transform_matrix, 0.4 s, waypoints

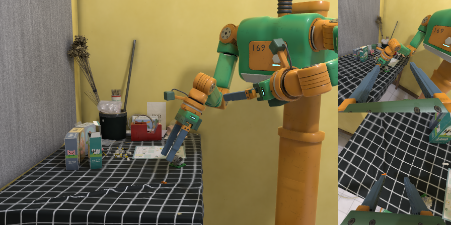R 418 -122 75, 43 -21 -88, -44 -90 0, 50. L 366 100 273, -29 -94 -20, -94 23 25, 80. Camera 1075 654 378, -64 -75 -18, -76 65 0
right matrix: 0.789 -0.440 0.429 0.418 -0.389 -0.898 -0.207 -0.122 0.476 -0.004 -0.879 0.075; gripper: 0.050
left matrix: 0.189 -0.939 -0.287 0.366 -0.263 0.234 -0.936 0.100 0.946 0.253 -0.203 0.273; gripper: 0.080

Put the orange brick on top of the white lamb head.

right matrix: 0.862 -0.165 0.480 0.443 -0.148 -0.986 -0.073 -0.102 0.486 -0.008 -0.874 0.064
left matrix: 0.188 -0.939 -0.288 0.366 -0.264 0.234 -0.936 0.100 0.946 0.252 -0.204 0.273
